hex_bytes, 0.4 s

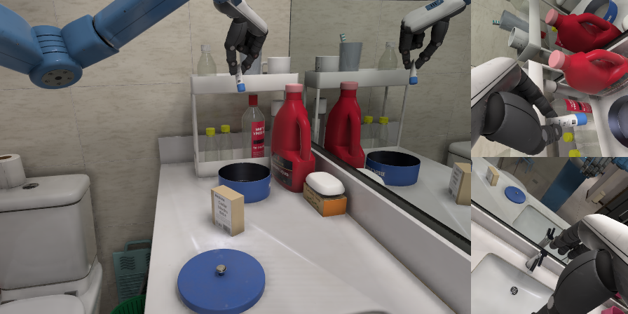R 56 -71 222, 0 100 0, 98 0 19, 136, tips 21 -15 175, 30 148 177, 6 149 178, -18 150 173, -40 147 146. L 8 44 881, -23 91 35, -83 0 -56, 0, tips 21 -52 176, 24 -77 178, 9 -64 89, -15 -61 79, -31 -59 72. Camera 1226, -1 33 94, 100 2 0

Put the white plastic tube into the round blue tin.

8038018018008008010008008008008008008008008008008008008008008008009F280CC2580EA0A841FFE800800800800800800800800800800800800800800800
